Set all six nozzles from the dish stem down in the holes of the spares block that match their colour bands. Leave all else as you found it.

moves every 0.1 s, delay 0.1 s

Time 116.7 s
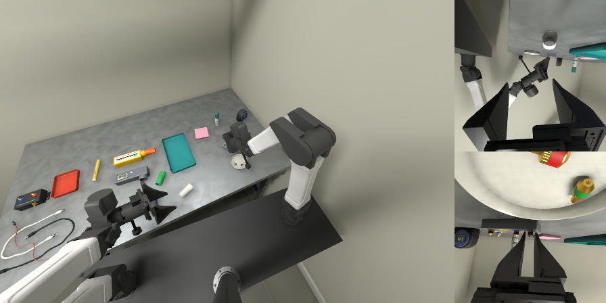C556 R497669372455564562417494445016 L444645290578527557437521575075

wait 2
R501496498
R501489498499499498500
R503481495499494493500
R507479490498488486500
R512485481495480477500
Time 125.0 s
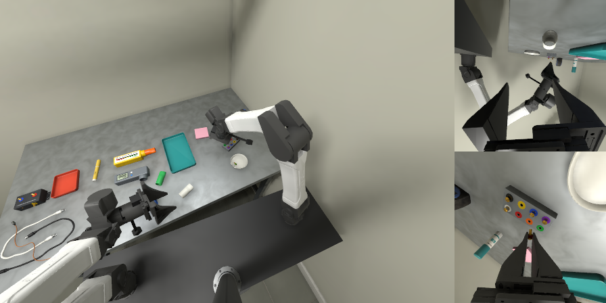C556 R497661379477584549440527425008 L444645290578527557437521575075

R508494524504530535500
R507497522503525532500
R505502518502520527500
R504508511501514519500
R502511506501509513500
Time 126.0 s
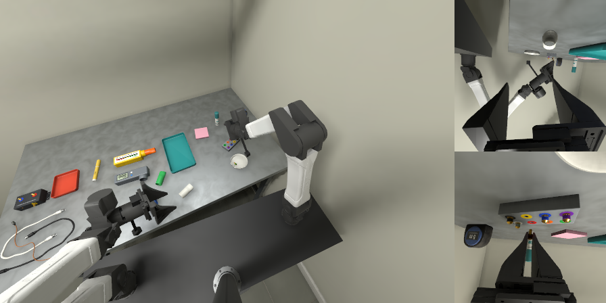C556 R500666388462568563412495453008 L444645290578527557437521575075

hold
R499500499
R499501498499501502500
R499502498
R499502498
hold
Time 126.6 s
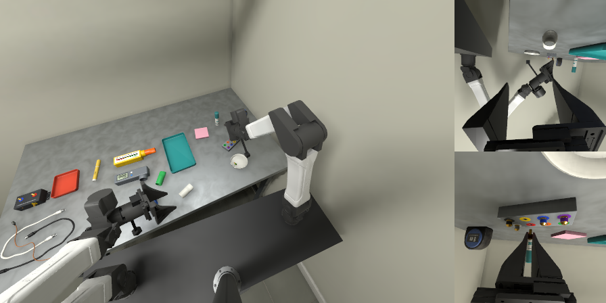C556 R500666387462568563412493454008 L444645290578527557437521575075

hold
hold
R500504499500499500500
R501507498
R501508497501499500500
R500507498502499500500
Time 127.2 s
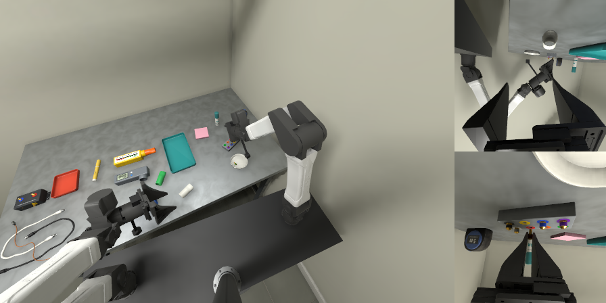C556 R500668386462568562412494453008 L444645290578527557437521575075

R501507497502499501500
R502507497502499501500
hold
hold
hold
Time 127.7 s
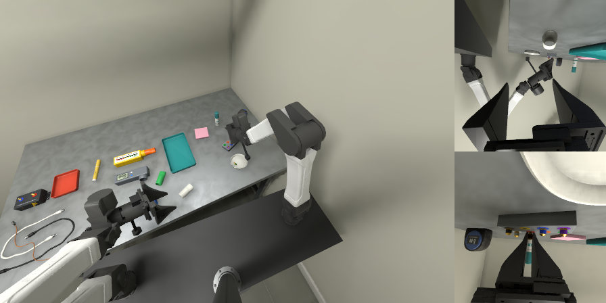C556 R501669386460565565412494453008 L444645290578527557437521575075

R501505496498500499508
hold
hold
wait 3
R501497498499500499500
R501488496499499499500
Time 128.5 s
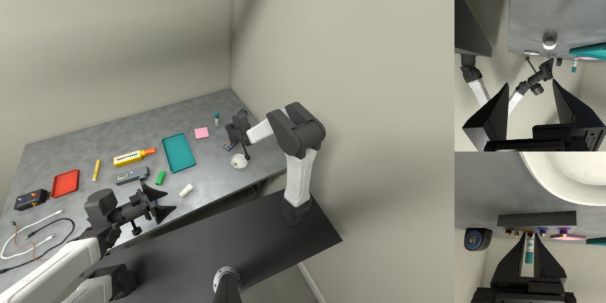C556 R500669386460564565412494453016 L444645290578527557437521575075

R503481483495497497500
R505478467490494493500
R507485449486490490500
R509494436483487488500
R510503430481486487500
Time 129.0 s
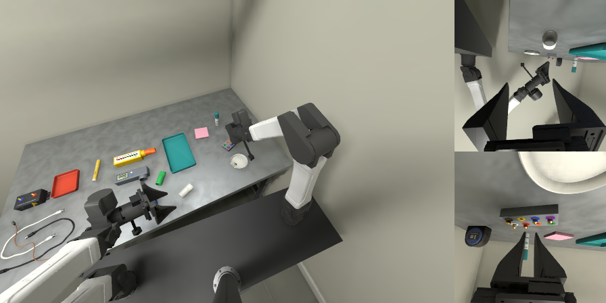C556 R502662373462576553416496446016 L444645290578527557437521575075

R511508431481485486500
R509513444485488489500
R506515459489491492500
R503515477494495496500
R501512490
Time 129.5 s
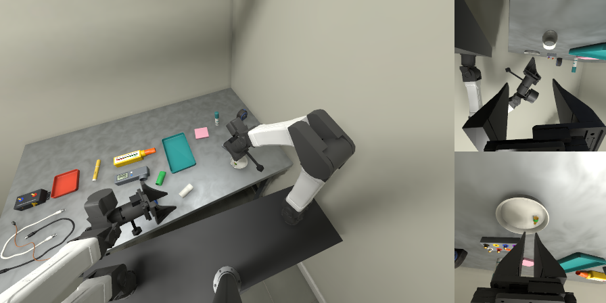C556 R507667348470591527426495432016 L444645290578527557437521575075

R500509496
R500504499
hold
hold
R498501503500502500500
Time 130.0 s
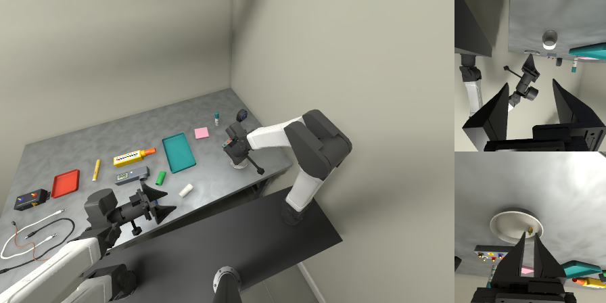C556 R507670346470592525427495432016 L444645290578527557437521575075

R497502505500503501500
R498506504500503501500
R500509500500502500500
R501508499
R500505499
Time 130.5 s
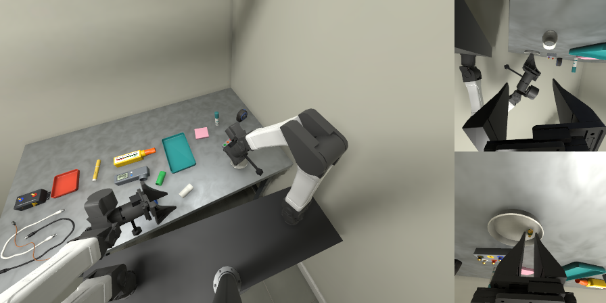C556 R507672347471592526425495434016 L444645290578527557437521575075

R499503500500500500500
hold
hold
R500501501500500500497
hold
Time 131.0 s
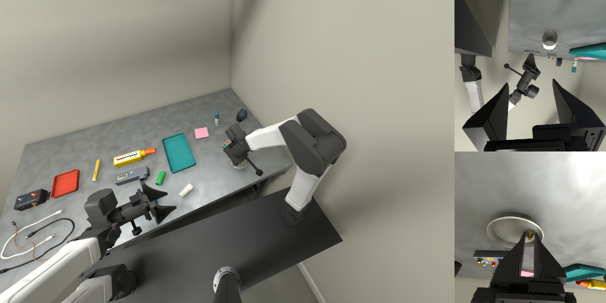C556 R507673347471592525425494434013 L444645290578527557437521575075

R500501500500500500497
hold
R500501500500500500497
hold
hold
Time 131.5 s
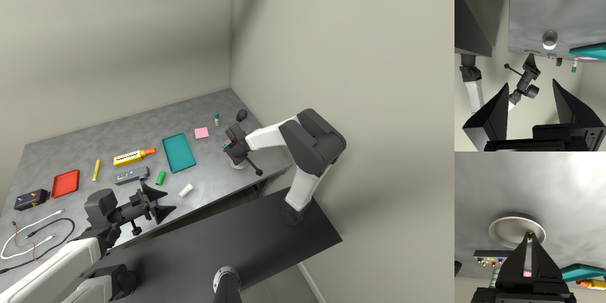C556 R507673347471592526425495434008 L444645290578527557437521575075

hold
R500494500
R501487502500498499500
R502480507499490498500
R504478513498480497500
R506482521497469496500
R509490526497460496500
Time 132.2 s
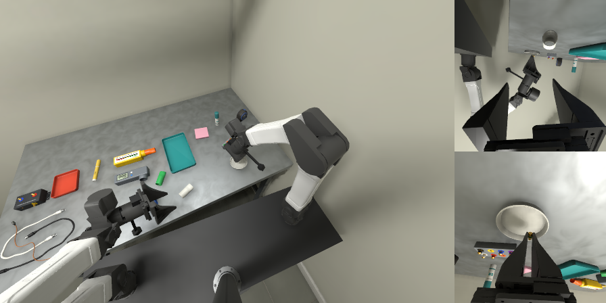C556 R508666350470593520436496423008 L444645290578527557437521575075

R510496529497456499500
R510499530498455503500
R509504529499457507500
R509509528500460509500
R507514521501470509500
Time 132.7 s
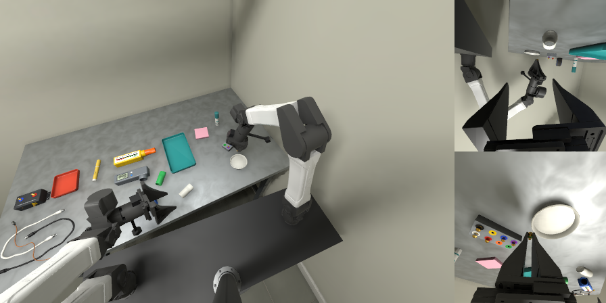C556 R512665364463593494500494400008 L444645290578527557437521575075

R504517515501479508500
R502517507500489505500
R500515503
R500511500
R500508500500500500500
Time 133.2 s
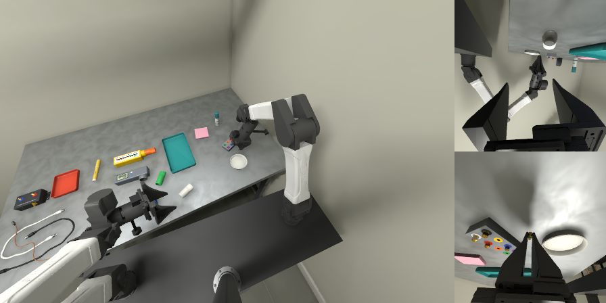C556 R514672369459590485525495403008 L444645290578527557437521575075

R499506499
R500505500500500500508
hold
hold
hold
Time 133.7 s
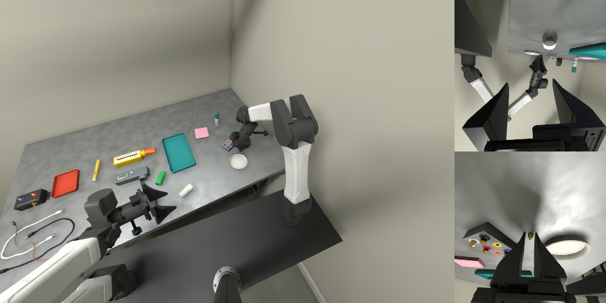C556 R514673369459590486525496403016 L444645290578527557437521575075

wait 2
R500497500
R500492500499501500500
R500486500498504499500
R500484500496509499500
R500486501493516498500
R499491500489523497500
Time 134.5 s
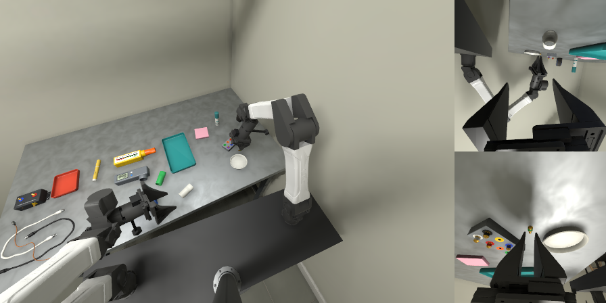C556 R514669369459590485515491402016 L444645290578527557437521575075

R499495500484531496500
R500497500481538495500
R500497500478543494500
R499497501477546494500
R499498501476547494500
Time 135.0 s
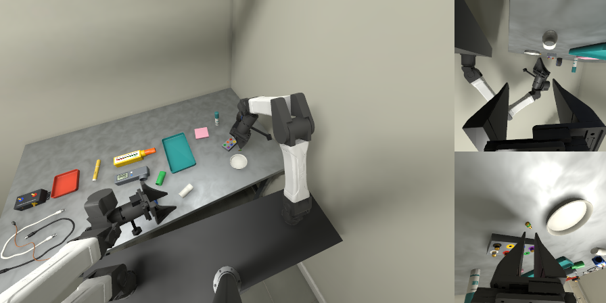C556 R514667370457589484455464418016 L444645290578527557437521575075

R499498501476547494500
R499498501476548494500
R499498501476548494500
R500498501475548494500
R500498501475548494500
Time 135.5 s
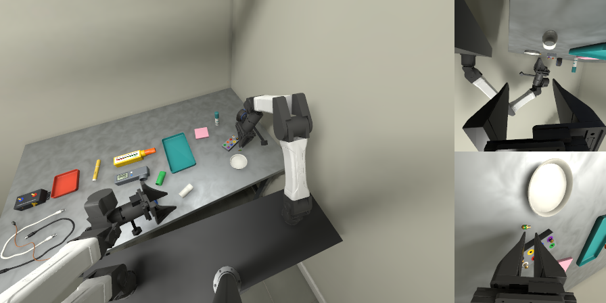C556 R514666370455588484412453489016 L444645290578527557437521575075

R500498501475547494500
R500499501474547494500
R500498501474547494500
R501498501475546494500
R500498501477542495500
